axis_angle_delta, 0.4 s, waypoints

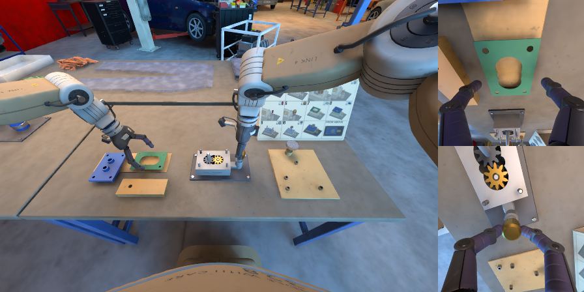R 449 -79 97, -1 0 -100, 93 -35 0, 23, tips 0 -19 145, 0 20 146. L 474 299 44, 0 -35 -94, 100 0 0, 98, tips 0 58 146, 0 -57 147. Base. Head 0 48. Camera 108 3 517, 66 0 -75, 0 -100 0

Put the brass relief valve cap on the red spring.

right position: 0.0 0.2 -0.4; rotation: 0.00 -0.10 1.00 1.0; gripper: 0.8; thumb: 0.0 2.5 -1.2; index: 0.0 -3.7 -1.9
left position: -0.1 0.0 0.0; rotation: 0.51 0.79 -0.34 0.2; gripper: 9.9; thumb: 0.0 0.0 0.0; index: 0.0 0.0 0.0
base: 0.0 0.1 0.0
